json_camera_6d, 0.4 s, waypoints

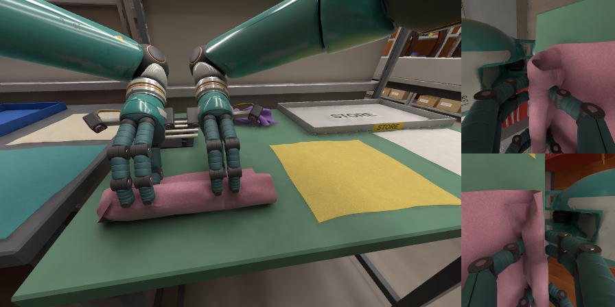R -9 44 235, 15 91 -38, 12 -40 -91, 23, tips 0 -24 146, 12 16 146, -12 17 147. L -114 53 216, 17 91 -38, -11 40 91, 23, tips 0 21 146, 12 -19 147, -12 -18 147. Base. Head -9 31. Camera 200, 0 -85 -52
{"right": {"position": [-0.009, 0.044, 0.235], "rotation": [0.982, -0.090, 0.164, 0.116, -0.395, -0.911], "gripper": 0.023, "thumb": [0.000, -0.024, 0.146], "index": [0.012, 0.016, 0.146], "middle": [-0.012, 0.017, 0.147]}, "left": {"position": [-0.114, 0.053, 0.216], "rotation": [-0.980, 0.110, -0.165, -0.108, 0.402, 0.909], "gripper": 0.023, "thumb": [0.000, 0.021, 0.146], "index": [0.012, -0.019, 0.147], "middle": [-0.012, -0.018, 0.147]}, "base": [0.000, 0.000, 0.000], "head": [-0.149, 0.549]}

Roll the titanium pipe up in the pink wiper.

{"right": {"position": [-0.011, 0.040, 0.244], "rotation": [0.982, -0.093, 0.162, 0.114, -0.390, -0.914], "gripper": 0.008, "thumb": [0.000, -0.013, 0.142], "index": [0.012, 0.009, 0.144], "middle": [-0.012, 0.007, 0.144]}, "left": {"position": [-0.115, 0.049, 0.225], "rotation": [-0.980, 0.110, -0.164, -0.107, 0.401, 0.910], "gripper": 0.009, "thumb": [0.000, 0.007, 0.142], "index": [0.012, -0.010, 0.144], "middle": [-0.012, -0.009, 0.144]}, "base": [0.000, 0.000, 0.000], "head": [-0.148, 0.540]}
